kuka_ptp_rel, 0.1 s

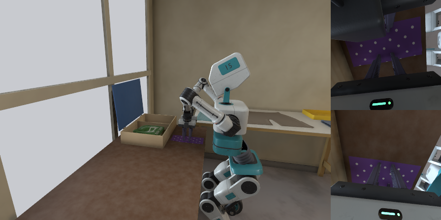R joints 132 30 -129 126 -64 54 166, 339 -105 21, -1 10 -99, -100 0 1, 35. L joints 127 9 -120 113 -60 52 173, 339 -14 21, 0 -10 -99, -100 4 -1, 35. Torso joints 204. Base. Camera 173 1303 631, 24 -93 -27, -97 -25 0

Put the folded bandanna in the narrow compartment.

R: PTP_REL {A1 -0.25, A2 -0.13, A3 -0.25, A4 0.06, A5 -0.42, A6 -0.37, A7 0.21}
L: PTP_REL {A1 0.01, A2 -0.39, A3 -0.47, A4 -0.07, A5 0.09, A6 -0.52, A7 -0.33}
